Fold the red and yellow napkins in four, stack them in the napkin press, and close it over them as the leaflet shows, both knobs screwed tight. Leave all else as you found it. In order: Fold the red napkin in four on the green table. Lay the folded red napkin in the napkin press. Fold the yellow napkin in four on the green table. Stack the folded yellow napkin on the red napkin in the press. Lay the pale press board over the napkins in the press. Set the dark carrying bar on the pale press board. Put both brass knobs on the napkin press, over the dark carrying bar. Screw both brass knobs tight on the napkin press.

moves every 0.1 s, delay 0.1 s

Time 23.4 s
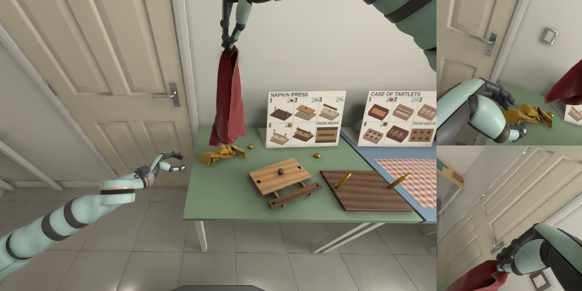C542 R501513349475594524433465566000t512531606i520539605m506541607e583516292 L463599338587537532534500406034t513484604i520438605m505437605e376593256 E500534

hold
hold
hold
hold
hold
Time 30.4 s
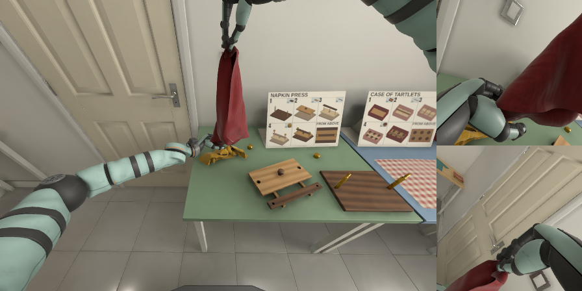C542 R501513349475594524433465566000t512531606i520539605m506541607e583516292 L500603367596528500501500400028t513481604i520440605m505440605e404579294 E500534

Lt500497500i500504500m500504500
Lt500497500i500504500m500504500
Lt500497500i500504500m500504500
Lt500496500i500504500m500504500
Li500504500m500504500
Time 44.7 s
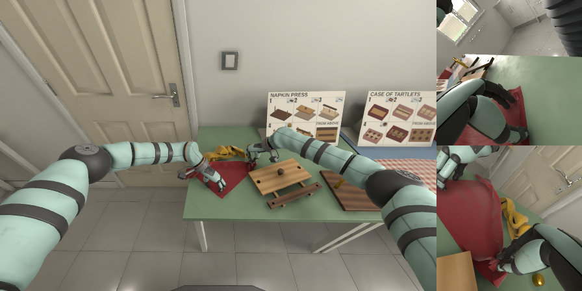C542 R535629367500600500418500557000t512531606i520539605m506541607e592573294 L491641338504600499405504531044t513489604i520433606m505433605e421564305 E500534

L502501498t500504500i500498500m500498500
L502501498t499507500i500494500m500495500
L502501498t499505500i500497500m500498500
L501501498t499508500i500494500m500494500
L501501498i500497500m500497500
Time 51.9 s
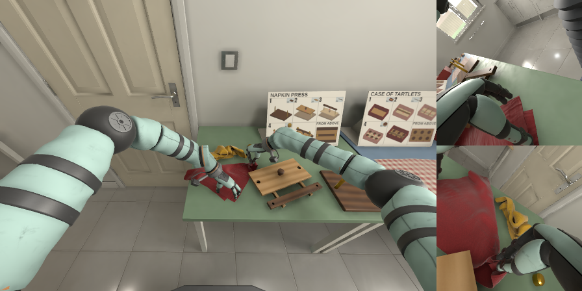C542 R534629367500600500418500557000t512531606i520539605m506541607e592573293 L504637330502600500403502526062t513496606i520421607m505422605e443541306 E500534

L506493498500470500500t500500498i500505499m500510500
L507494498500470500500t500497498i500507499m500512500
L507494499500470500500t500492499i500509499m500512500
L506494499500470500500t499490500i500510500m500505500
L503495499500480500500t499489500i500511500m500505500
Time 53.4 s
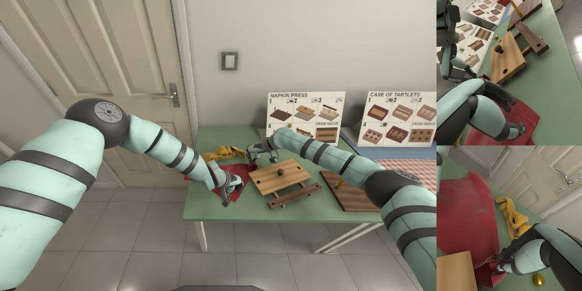C542 R534630367500600500418500557000t512531606i520539605m506541607e592573293 L512636330500600499427500432028t513481604i520440605m505441605e444540306 E500534

L504508499500489500500t500501500
L502508499500494500500t500501500
L500508498
L499506499t500495500i500505500m500504500
L499502499
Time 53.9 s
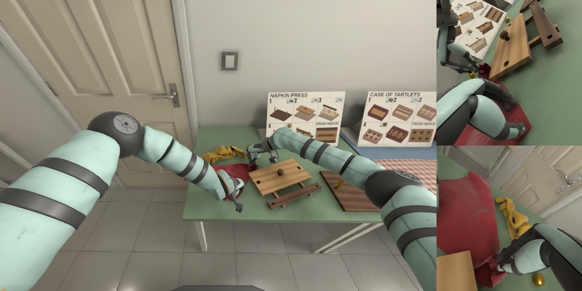C542 R534630367500600500418500557000t512531606i520539605m506541607e592573294 L514641330500600500438500422028t513481604i520441605m505440605e446545306 E500534

R499498499 Lm500504500
L498502499500500500500t500495500i500505500m500504500
Li500505500m500504500
Lt500496500i500505500m500504500
L499502499t500495500i500505500m500504500
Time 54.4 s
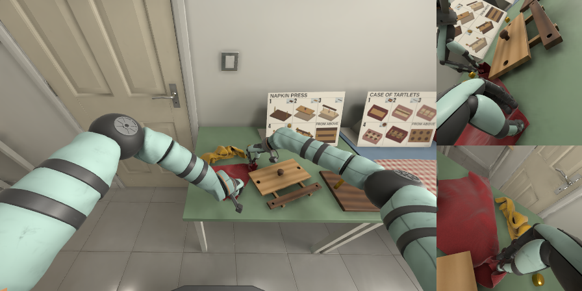C542 R534630367500600500418500557000t512531606i520539605m506541607e592573294 L514641330500600500438500422016t513476605i520448605m505447605e446546307 E500534

Lt500495500i500505500m500504500
Lt500495500i500505500m500504500
Lt500494500i500505500m500504500
Lt500494500i500506500m500505500
Lt500493499i500506499m500505500
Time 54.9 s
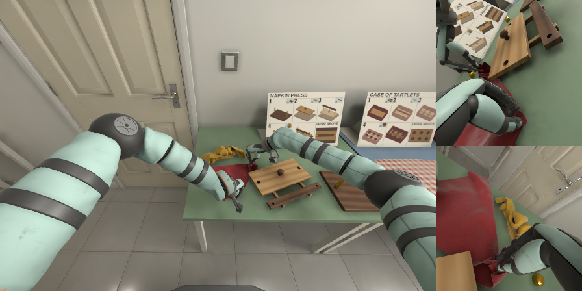C542 R534630367500600500418500557000t512531606i520539605m506541607e592573294 L514641330500600500438500422006t512472605i520454606m505452605e446546307 E500534

Lt501493499i500506498m500505500
Lt501498499i500505498m500505500
L499502499i499501500m500505500
Lm500505500
Lt501492498i498501499m500501499
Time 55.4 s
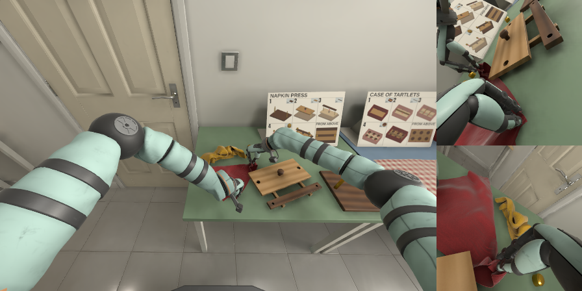C542 R534630367500600500418500557000t512531606i520539605m506541607e591573294 L514641330500600500438500422000t512470605i521457606m505459606e446545306 E500534

Lt501488497i498504498m500502498
Lt501487496i499504498
Lt501488497
hold
Lm499504498
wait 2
L499489499e502489499
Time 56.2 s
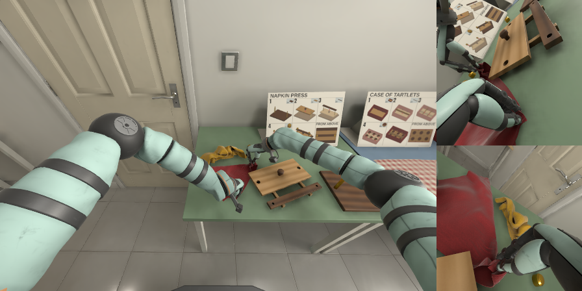C542 R534630367500600500418500557000t512531606i520539605m506541607e592573294 L514641330500600500438500422000t513468605i521457605m505457605e446545307 E500534

L499475499e501475497
L500468499e500473496
L499469498e500474495
L499481498e502483496
L499493499
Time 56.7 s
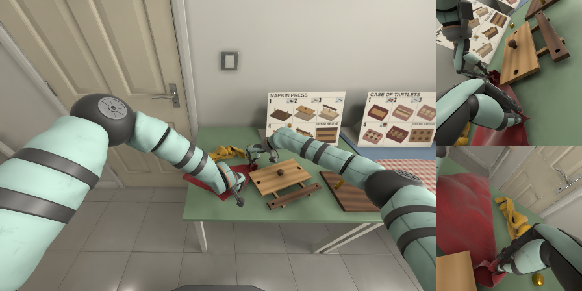C542 R534630367500600500418500557000t512531606i520539605m506541607e591573294 L514629330500600500438500422000t513467605i521457605m505457605e446533304 E500534

hold
hold
L499498499
hold
hold
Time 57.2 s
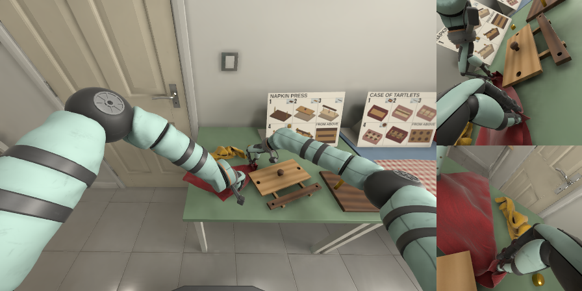C542 R534630367500600500418500557000t512531606i520539605m506541607e591573294 L514629330500600500438500422000t513467605i521457605m505457605e447533304 E500534

hold
hold
R492479489500497500500 L479481505500506500500
R486460478500494500500 L459462511500513500500
R483453474500494500500 L452455512500515499500
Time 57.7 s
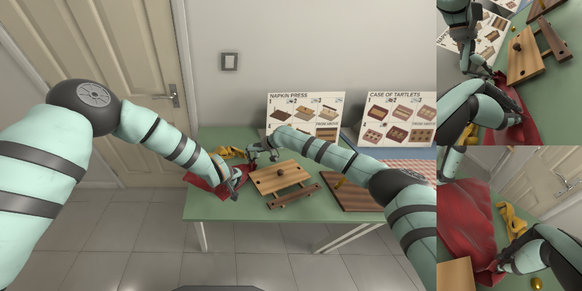C542 R532624364500600500416500555000t512531606i520539605m506541607e592572293 L508623332499600500433500426000t513467605i521457605m505457605e442529303 E500534

R482452474500493500500 L452455511500515500500
R483453475500493500500 L453456512500515500500
R484454475499493500500 L455455513500515500500e503455471
R485453474499493500500 L457454510500515500500e490467474
R486453472500494500500 L459455504499513501500e472480478
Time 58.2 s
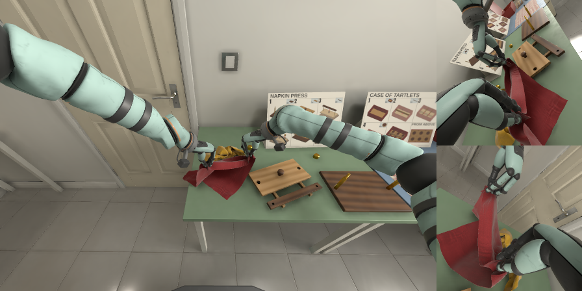C542 R523597349500600500410500543000t512531606i520539605m506541607e599556292 L481597340501600501413502451000t513467605i521457605m505457605e428501288 E500534

R488452468500495500500 L463455495499510501500e466484477
R492452464499496500500 L470454484499508501500e468483473
R497451460 L481453472499505501500e471481467
R501451457 L489452463500502501500e473481461
R504452455 L494452458500501501500e473484457
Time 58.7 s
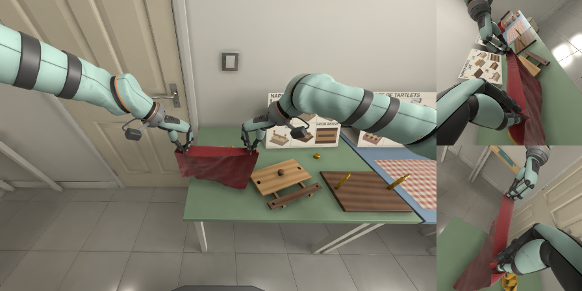C542 R520571330500600501407500538000t512531606i520539605m506542607e605540286 L468572329501600501408501462000t513467605i521457605m505456606e410490270 E500534

R504455458m499493496 L496456458e476488460
R502472474 L497473473e486494476
R501490491 L497490491e495499494
hold
R501499502
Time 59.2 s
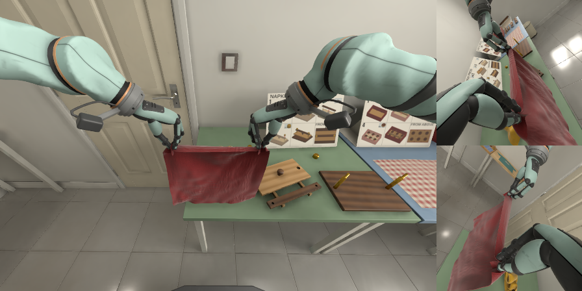C542 R521560319500600500407500538000t511532606i520539605m506544607e608533282 L467560319500600500407500462000t513466605i521457606m505455606e403487260 E500534

hold
hold
hold
hold
hold
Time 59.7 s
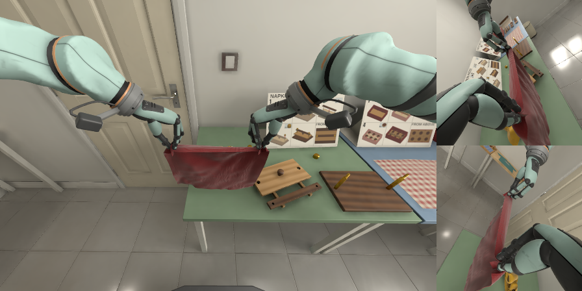C542 R521560319500600500407500538000t511532606i520539605m506544607e607533282 L467560318500600500407500462000t513466605i521456606m505455606e403487259 E500534

hold
hold
hold
hold
hold
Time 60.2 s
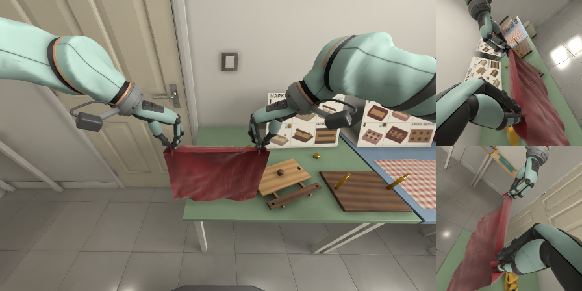C542 R521560319500600500407500538000t511532606i520539605m506544607e607533282 L467560318500600500407500462000t513466605i521456606m505455606e403487259 E500534

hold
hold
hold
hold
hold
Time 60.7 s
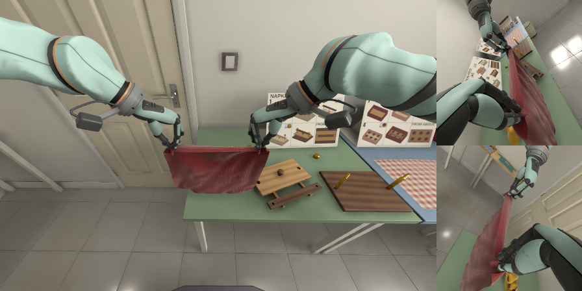C542 R521560319500600500407500538000t511532606i520539605m506544607e607533282 L467560318500600500407500462000t513466605i521456606m505455606e403487259 E500534

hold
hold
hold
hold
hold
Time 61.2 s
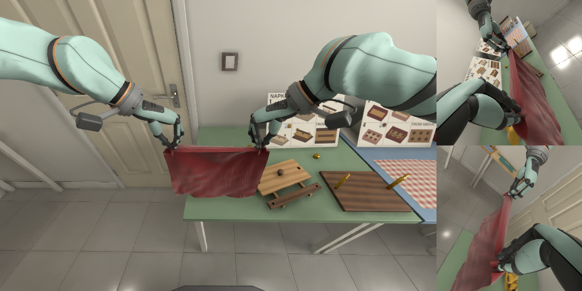C542 R521560319500600500407500538000t511532606i520539605m506544607e607533282 L467560318500600500407500462000t513466605i521456606m505455606e403487259 E500534

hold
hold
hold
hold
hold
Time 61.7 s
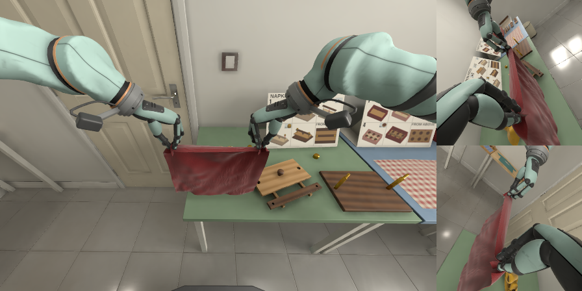C542 R521560319500600500407500538000t511532606i520539605m506544607e607533282 L467560318500600500407500462000t513466605i521456606m505455606e403487259 E500534

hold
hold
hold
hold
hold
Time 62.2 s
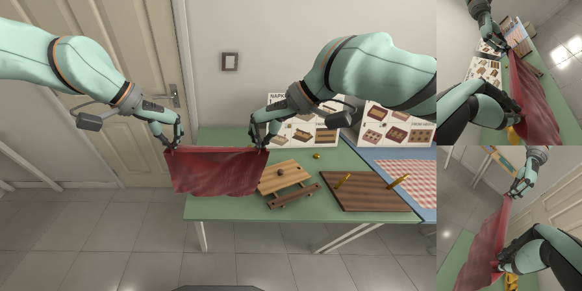C542 R521560319500600500407500538000t511532606i520539605m506544607e607533282 L467560318500600500407500462000t513466605i521456606m505455606e403487259 E500534

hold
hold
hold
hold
R500508481495500500500 L499509481495500500500e492506500
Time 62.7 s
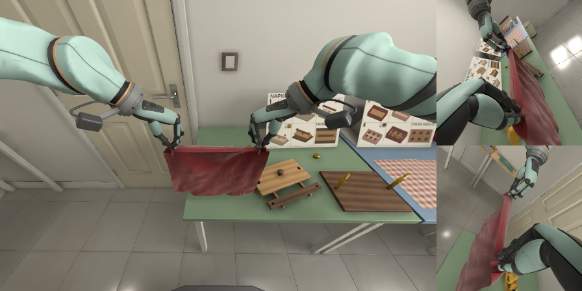C542 R521560319500600500407500538000t511532606i520539605m506544607e607533282 L467560318500600500407500462000t513466605i521456606m505455606e403487259 E500534

R499519465491500500500 L498520465490500500500e483512500
R499526463491500500500 L498527463490500500500e481516505
R499532469492500500500 L498532469492500501500e483518512
R500541478494500500500 L498541479495500501500e489519520
R501548487 L499549487e499517526
